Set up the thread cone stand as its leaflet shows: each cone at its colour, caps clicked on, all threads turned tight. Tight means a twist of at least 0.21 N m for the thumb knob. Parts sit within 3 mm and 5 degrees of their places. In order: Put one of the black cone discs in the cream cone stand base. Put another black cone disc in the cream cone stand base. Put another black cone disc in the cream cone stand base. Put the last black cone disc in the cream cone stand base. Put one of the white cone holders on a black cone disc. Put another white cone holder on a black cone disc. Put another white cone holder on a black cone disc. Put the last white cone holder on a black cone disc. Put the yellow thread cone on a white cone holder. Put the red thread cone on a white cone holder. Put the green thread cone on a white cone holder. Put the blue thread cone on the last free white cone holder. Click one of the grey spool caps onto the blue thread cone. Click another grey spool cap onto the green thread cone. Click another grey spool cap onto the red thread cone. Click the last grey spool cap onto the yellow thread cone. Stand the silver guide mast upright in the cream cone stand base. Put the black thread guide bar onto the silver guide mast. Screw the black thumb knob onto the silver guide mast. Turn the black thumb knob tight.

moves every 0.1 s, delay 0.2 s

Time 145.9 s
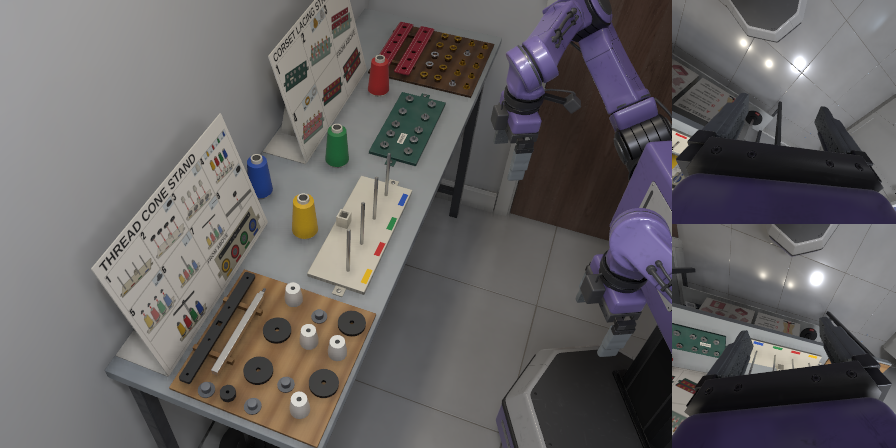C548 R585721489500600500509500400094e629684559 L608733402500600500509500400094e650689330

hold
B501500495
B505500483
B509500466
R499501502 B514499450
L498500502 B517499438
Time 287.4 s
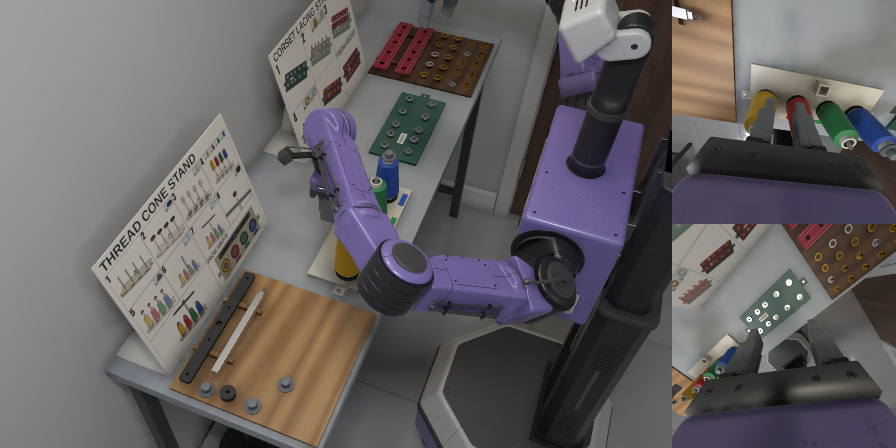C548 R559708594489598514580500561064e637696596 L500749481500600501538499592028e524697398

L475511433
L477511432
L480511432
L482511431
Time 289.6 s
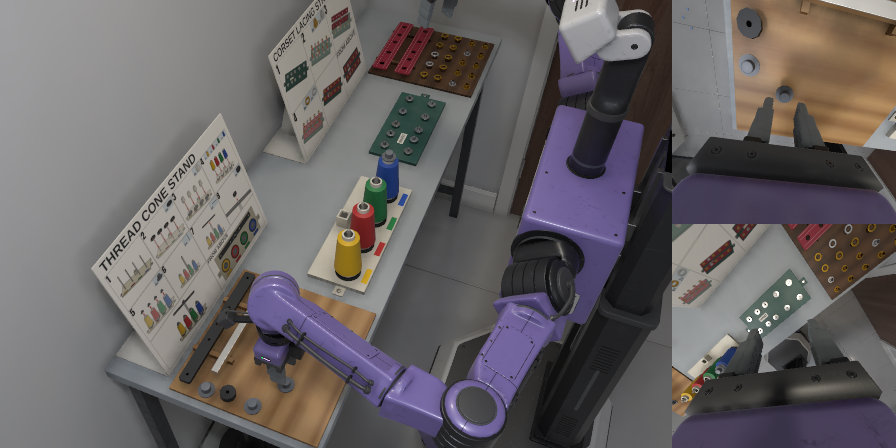C548 R559708594489598514580500561064e637696596 L478767402500600500539500592031e548722356

L501529500
L501527500
L500522500
L500514500
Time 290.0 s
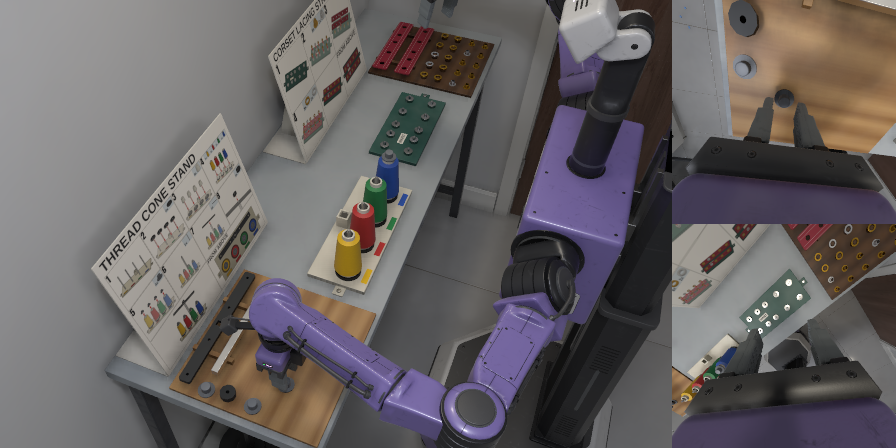C548 R559708594489598514580500561064e637696596 L478773402500600500539500592031e548723356

hold
hold
hold
L501500500500500500479
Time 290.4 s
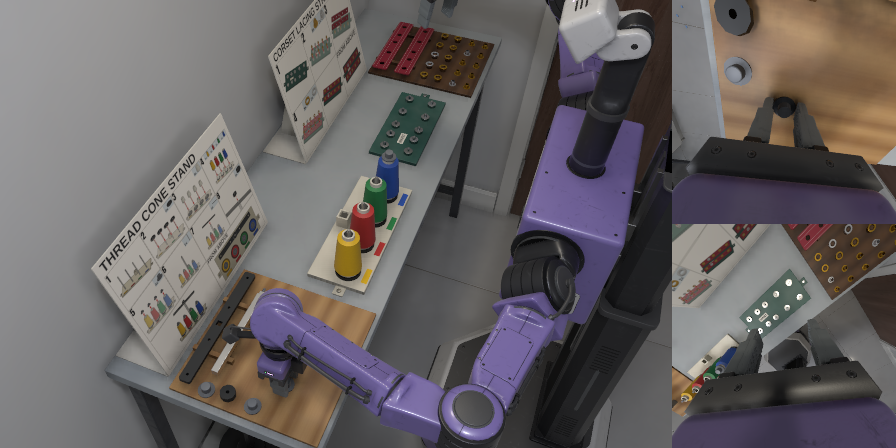C548 R559708594489598514580500561064e637696596 L478779402500600500539500592031e548724356

hold
L500500500
hold
hold
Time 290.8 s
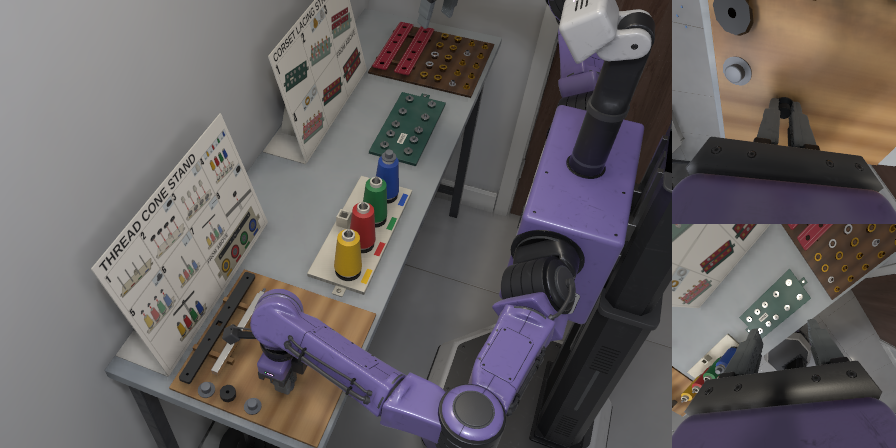C548 R559708594489598514580500561064e637696596 L478780402500600500539500592017e548724356

hold
L500491502499500500504
L501481505
L501472518
L503468532500500500500
L504469547
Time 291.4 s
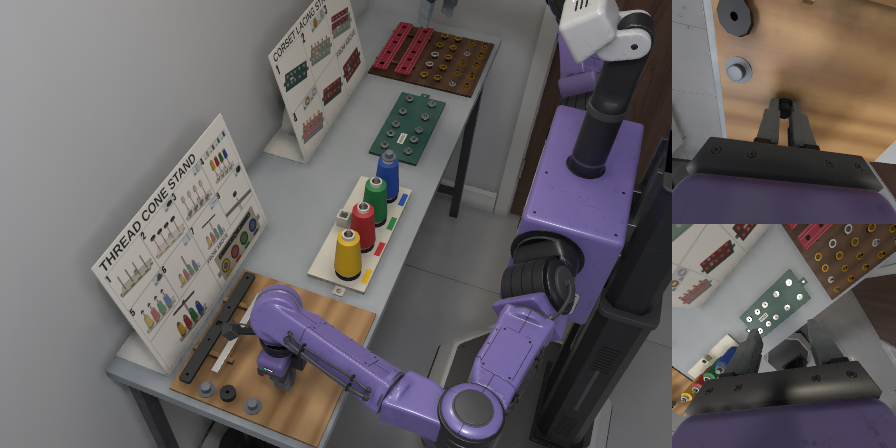C548 R559708594490598514580500561064e637696596 L478777403500600499539500592017e548723356

L505473558e478472522
L507476563e475473527
L510477566
L512477566
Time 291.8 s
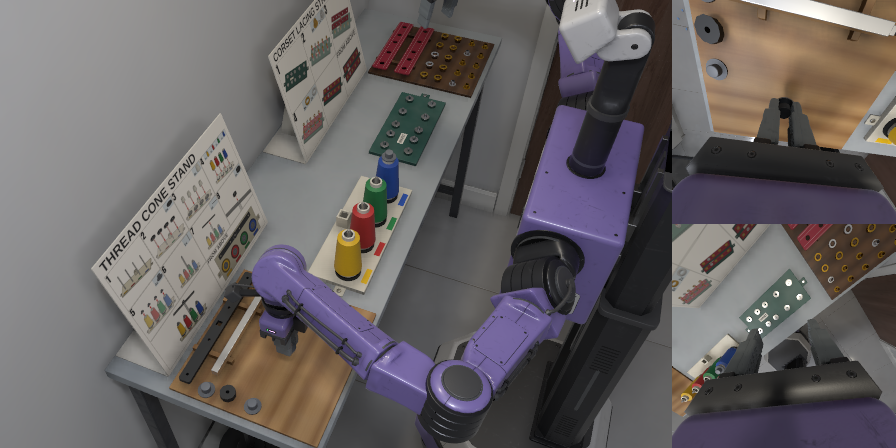C548 R559708594489598514580500561064e637696596 L479767418500600499539501592017e543716361

L515477566
L517477565
L520476564
L523476563
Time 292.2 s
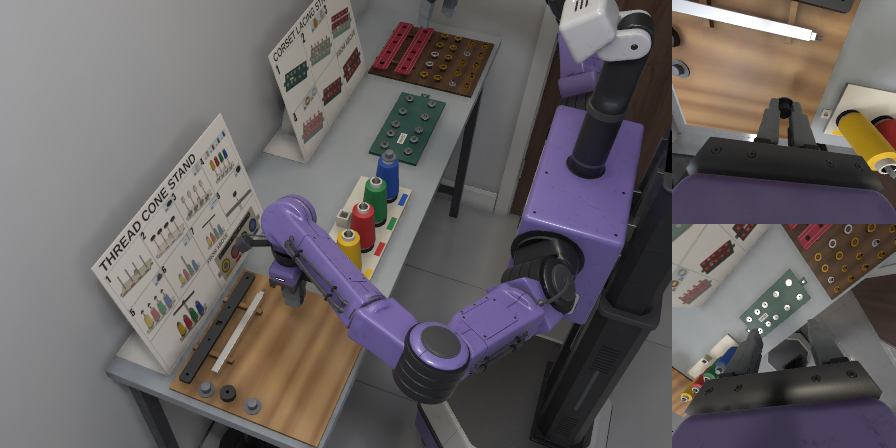C548 R559708594489598514580500561064e637696596 L483759439500600499539501592017e535707371

L525476562
L528476561
L530476560
L533476559
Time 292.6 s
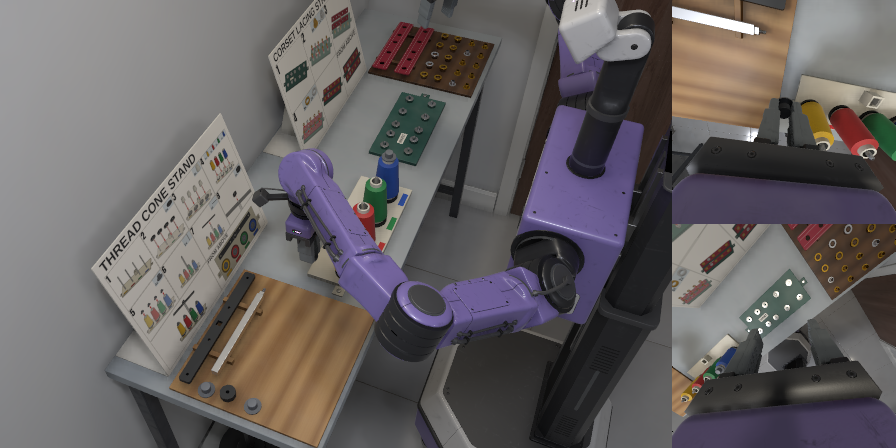C548 R559708594489598514580500561064e637696596 L490752459500600499539501592017e529699383

L535477557
L538477555
L540477554
L542477552
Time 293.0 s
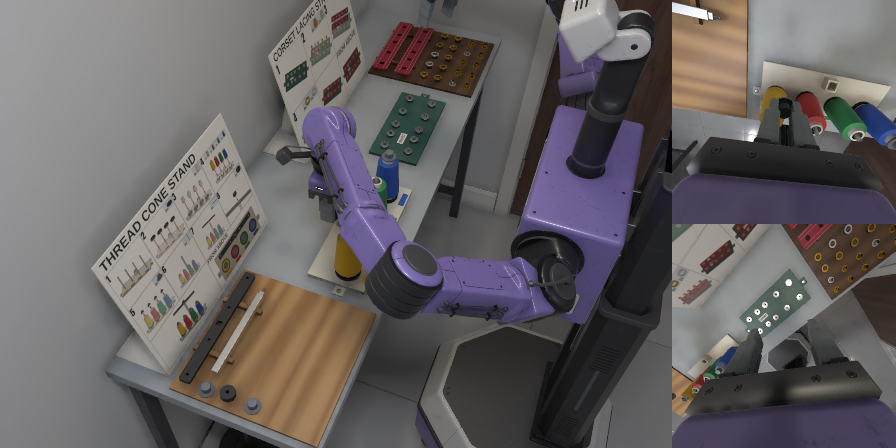C548 R559708594490598514580500561064e637696596 L501744478500600499539501592017e526693397

L543478550
L542480547
L539485542
L529497530
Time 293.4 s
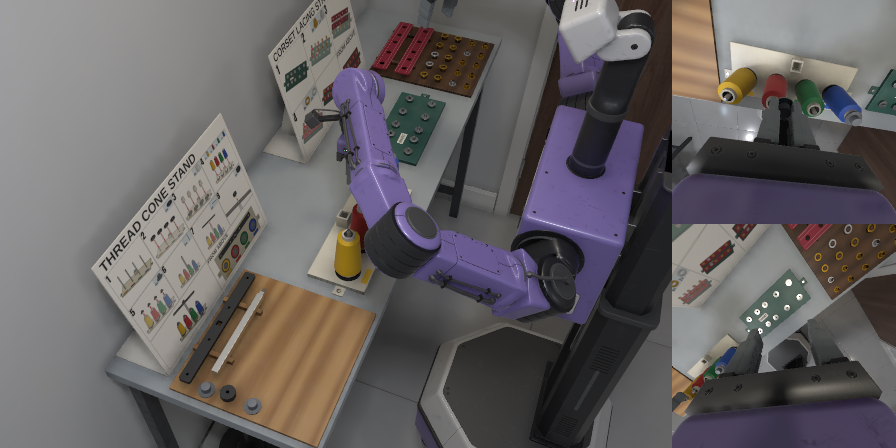C548 R559708594490598514580500561064e637696596 L514737495500600499539501592017e526688411

L518508518
L508511508
hold
hold
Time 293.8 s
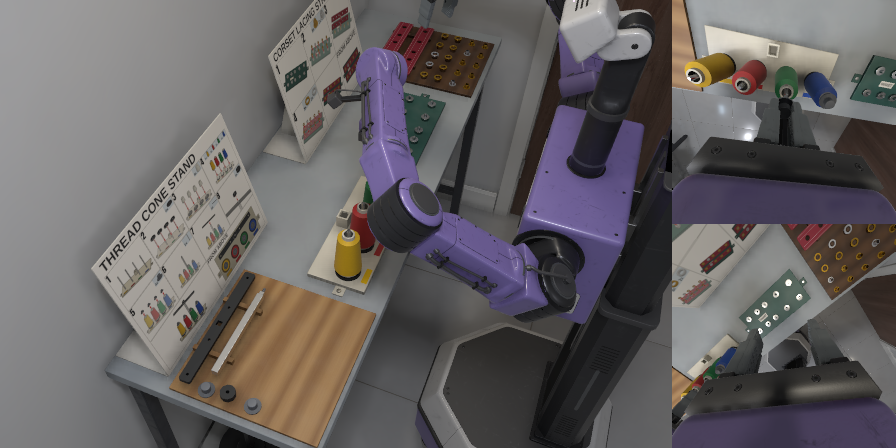C548 R559708594489598514580500561064e637696596 L523736505500600499539501592017e528686421

hold
hold
hold
hold
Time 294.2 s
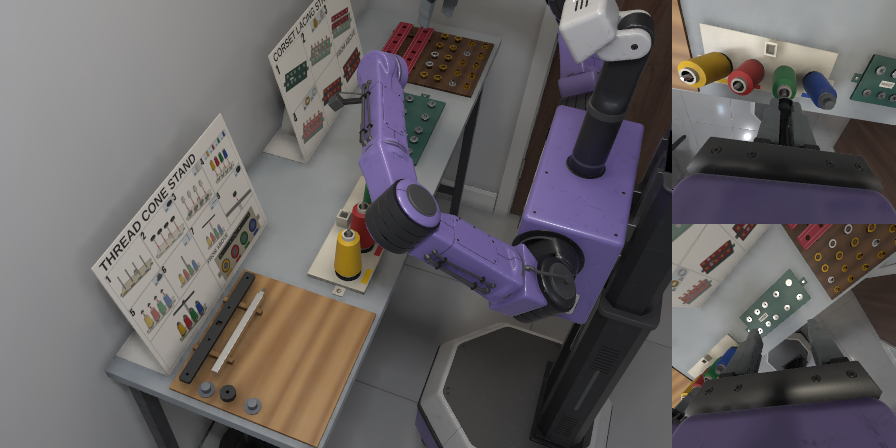C548 R559708594489598514580500561064e637696596 L524737505500600500539500592017e527686421

L500508499
L500516500
L500523500
L500524500
L500522500
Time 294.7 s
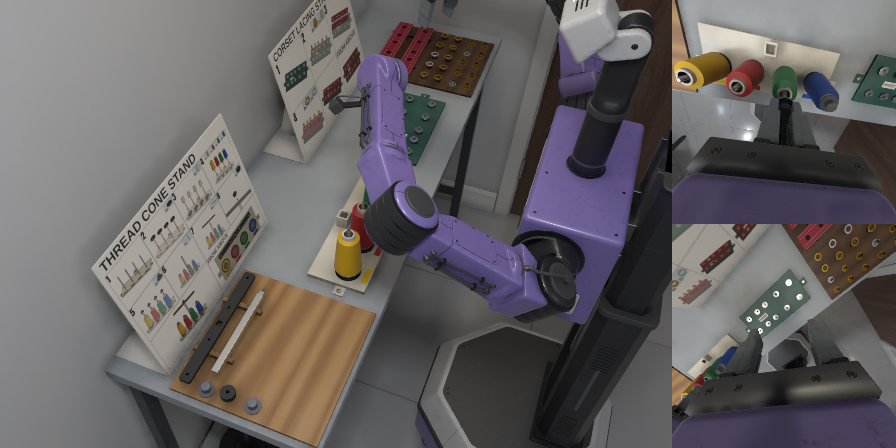C548 R559708594489598514580500561064e637696596 L524740505500600500539500592017e526687421

L501517500
L500514500
L500513500
L500512499
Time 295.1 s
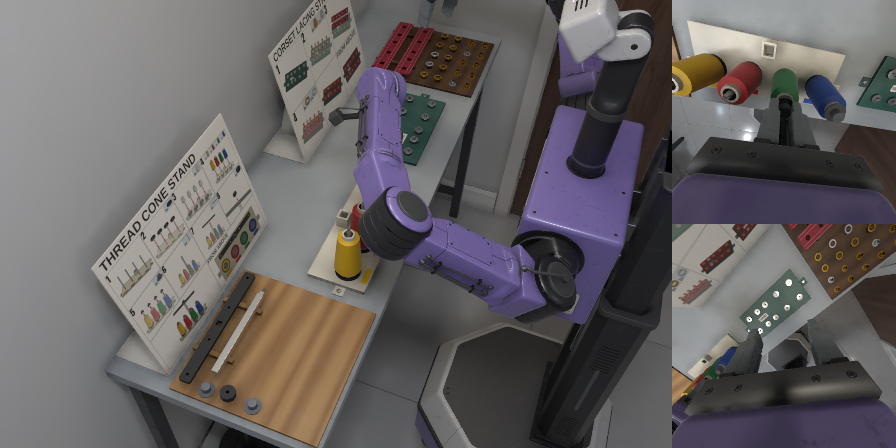C548 R559708594489598514580500561064e637696596 L524747505500600500539500592017e525690421

L500510499
L500509499
hold
hold
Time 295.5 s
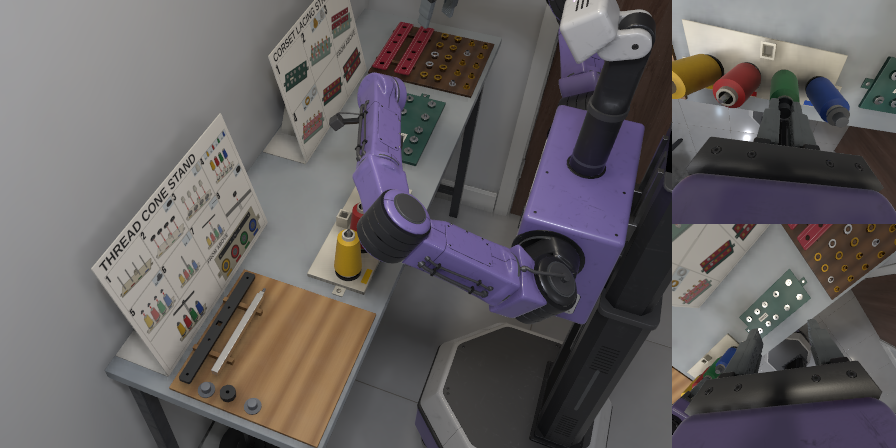C548 R559708594489598514580500561064e637696596 L524749505500600500539500592017e524692421

hold
L500503500
L500499500
L500498500
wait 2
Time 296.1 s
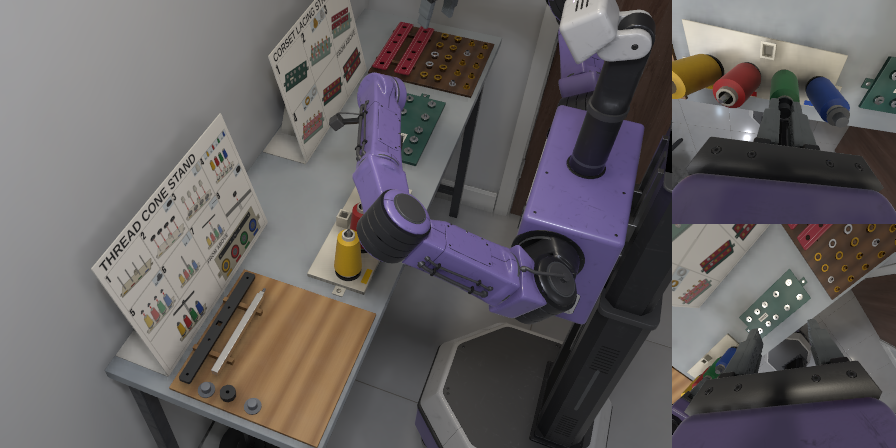C548 R559708594489598514580500561064e637696596 L524749505500600500539500592017e524692421

hold
L500498500500500500511
hold
hold
hold
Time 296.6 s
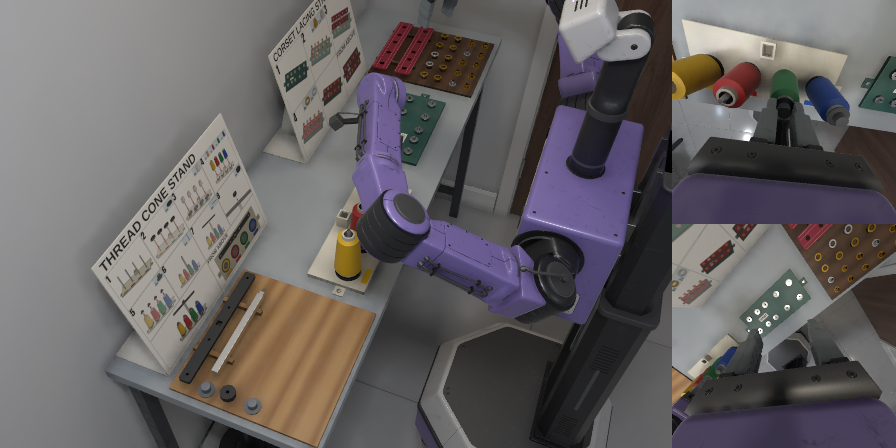C548 R559708594489598514580500561064e637696596 L524749505500600500539500592023e524692421

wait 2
L499491498
L495483495
L485481484
L474486473
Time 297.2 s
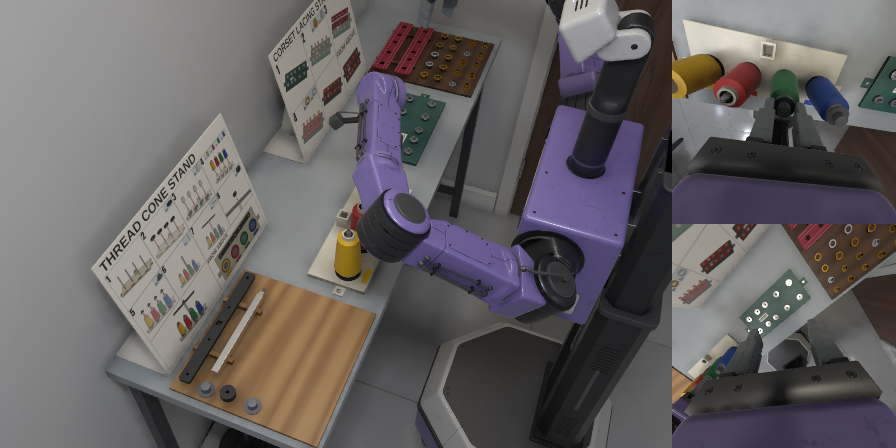C548 R559708594489598514580500561064e637696596 L524748505500600500539500592028e524691421

L463495462
L456503455
L453508451
L453510449
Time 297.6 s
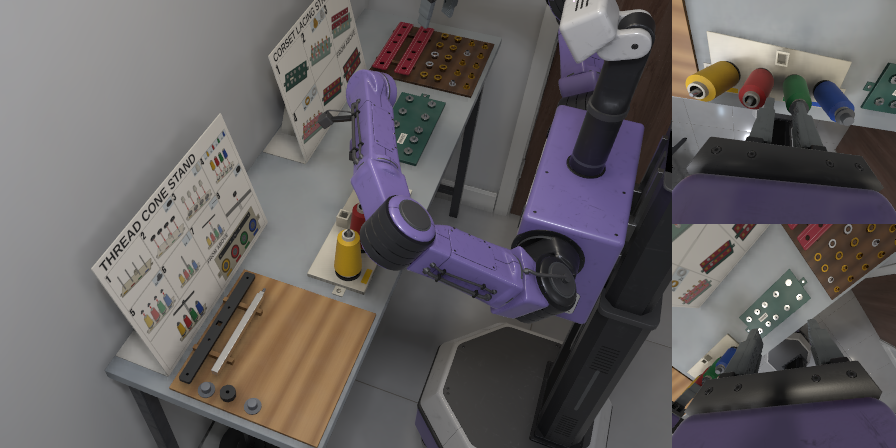C548 R559708594489598514580500561064e637696596 L517743498500600500539500592028e525690414

L454511448
L456511447
L458511445
L460511443
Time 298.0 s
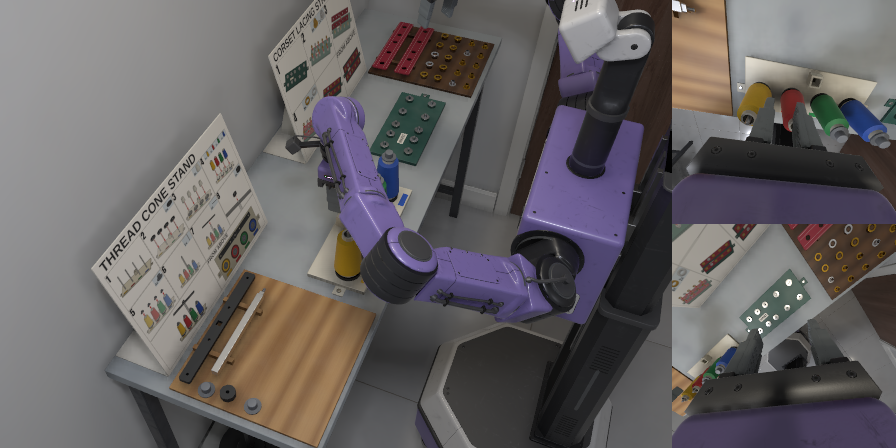C548 R559708594489598514580500561064e637696596 L502746482500600500539500592028e525693401

L462511442
L464511441
L466511440
L468511438
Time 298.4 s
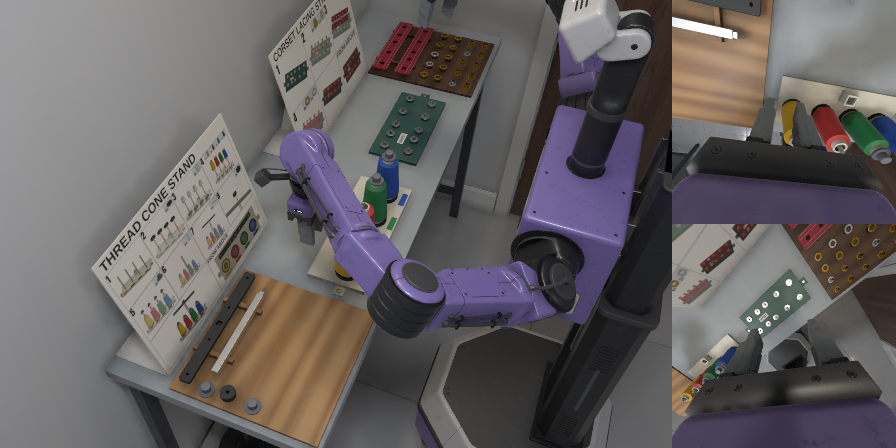C548 R559708594489598514580500561064e637696596 L488750464500600500539500592028e527697389

L470511437
L473511436
L475511435
L478511435
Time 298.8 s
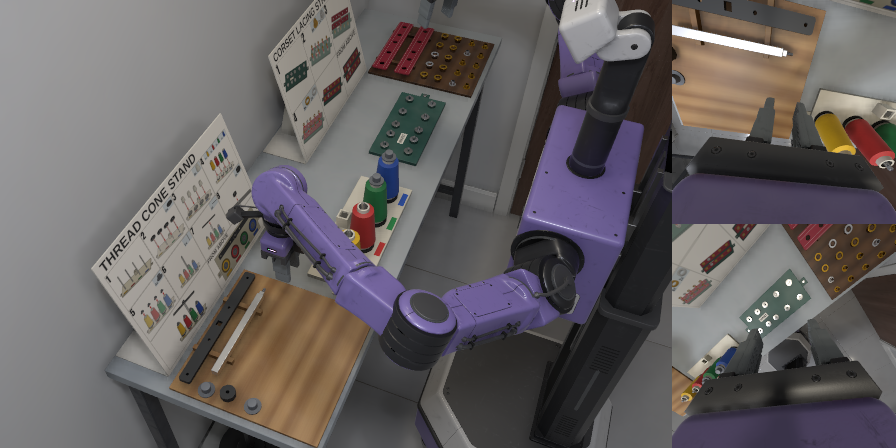C548 R559708594489598514580500561064e637696596 L478753444500600500539499592028e531701379

L480511434
L482511433
L484511433
L486511433499500500503
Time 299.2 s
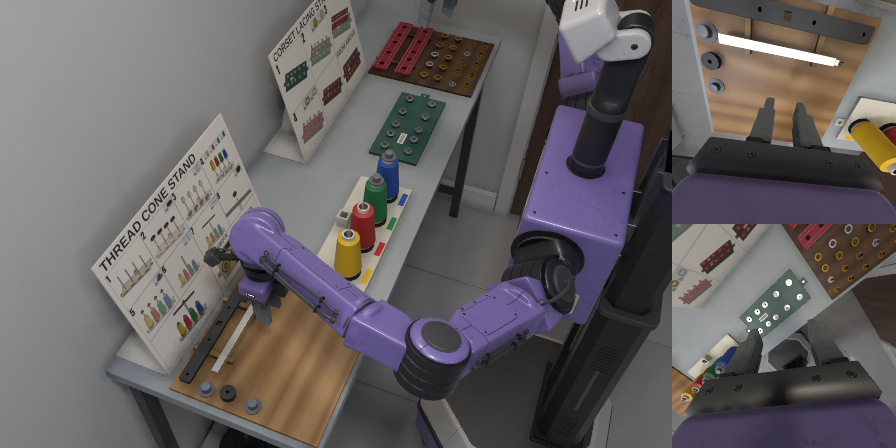C548 R559708594489598514580500561064e637696596 L470757423500600500539500592028e535706371

L487512437
L489514444
L493518460
L496520476
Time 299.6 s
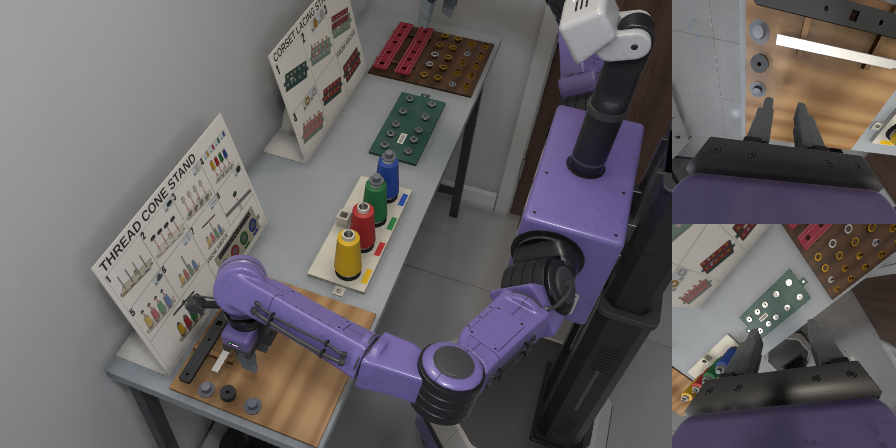C548 R559708594489598514580500561064e637696596 L466760404500600500539500592031e540711364

L498515490
hold
L500503499
hold
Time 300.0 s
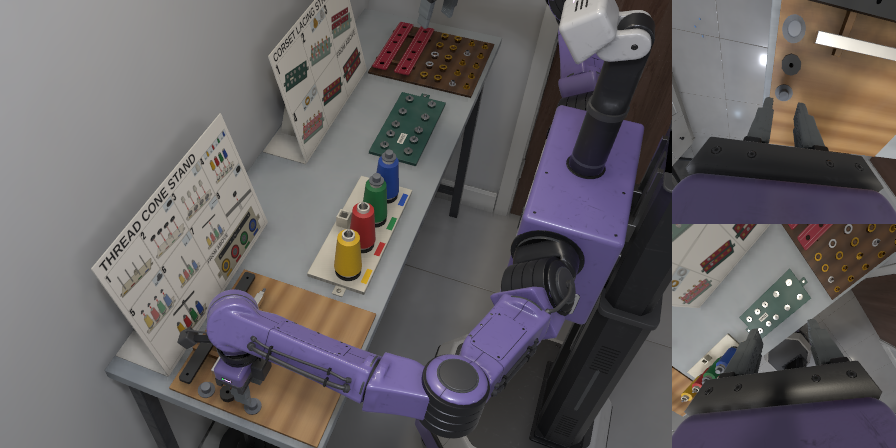C548 R559708594489598514580500561064e637696596 L463766391500600500539500592031e542714362

hold
hold
hold
L500508501501499501500
L501516501
